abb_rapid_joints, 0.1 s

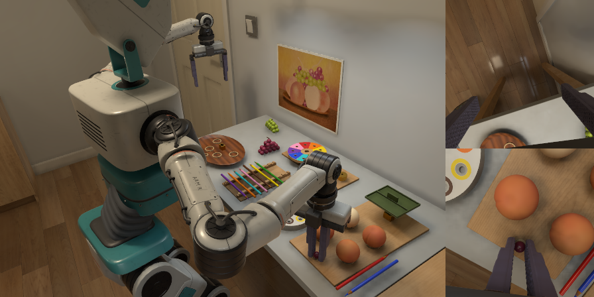R joints 104 116 -107 123 -98 89 -5, 235 -508 24, 0 0 -100, 22 -97 0, 16. L joints 108 36 -101 53 -78 99 -94, 589 340 195, 0 0 -100, 93 -36 0, 128. Torso joints 300. Base. Camera -291 -864 702, 52 69 -50, 76 -64 -9
T_ROB_R: MoveAbsJ [103.9,116.1,-107.3,122.8,-97.7,89.3,-5.3], vmax, fine, tool0;
T_ROB_R: g_MoveTo 16.2;
T_ROB_L: MoveAbsJ [108.3,35.6,-100.8,52.8,-78.2,99.1,-94.4], vmax, fine, tool0;
T_ROB_L: g_MoveTo 128.0;
Set_torso [299.6];
Set_base [0.0,0.0,0.0];

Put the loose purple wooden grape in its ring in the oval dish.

T_ROB_R: MoveAbsJ [103.9,116.2,-107.1,122.8,-97.6,89.5,-5.3], vmax, fine, tool0;
T_ROB_R: g_MoveTo 7.7;
